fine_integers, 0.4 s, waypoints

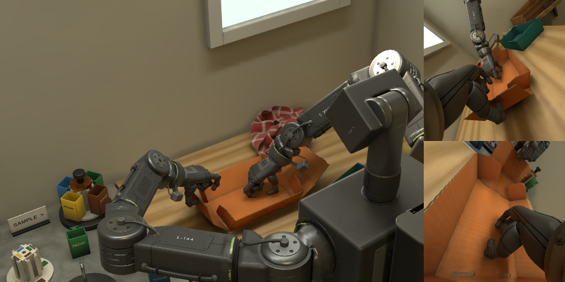R 525 -78 -1, 1 1 -100, 38 93 1, 16, tips 14 19 90, 14 59 91, 5 36 62, -8 33 55, -18 32 50. L 517 99 91, 1 -24 -97, -4 97 -24, 28, tips 13 -11 91, 13 -67 91, 5 -36 62, -8 -33 56, -18 -33 50. Base. Camera -640 781 1186, 70 -43 -57, -55 -83 -5
52481,-7835,-106,6046,30749,163,1644,1366,1890,9026,1401,5945,9094,501,3643,6208,-788,3332,5535,-1828,3232,5015,51712,9874,9108,-645,31110,-3827,2831,1297,-1075,9050,1329,-6726,9115,521,-3605,6242,-790,-3342,5609,-1803,-3322,5033,0,0,0

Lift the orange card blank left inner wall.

52424,-7910,-1365,6077,30799,39,2963,1565,1293,9326,1107,7393,9595,502,3644,6174,-790,3327,5538,-1812,3282,4975,51590,4093,11038,-650,31131,-3865,2744,1329,-1148,9015,1331,-6669,9122,519,-3604,6232,-788,-3335,5608,-1791,-3323,5038,-1,-9,0
